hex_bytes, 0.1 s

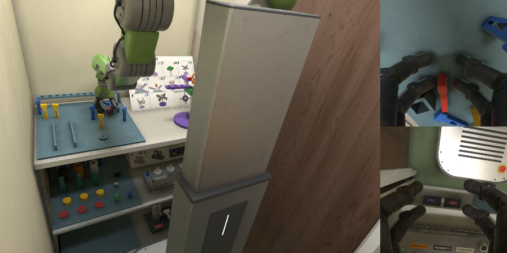R 176 804 937, 10 98 -18, -80 -3 -60, 50, tips 18 -33 147, 18 33 147, -18 33 147, -18 -33 147. L -350 600 1112, 0 100 7, -100 1 -4, 27, tips 19 21 147, 18 -21 147, -18 -21 147, -18 21 147. Base. Camera 1469, 6 49 87, 99 -13 0

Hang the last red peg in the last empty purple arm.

8008008008008008009A1800800800800800800800800800800800800800800800800800800C9F800800800800800800800800800800800800800800800
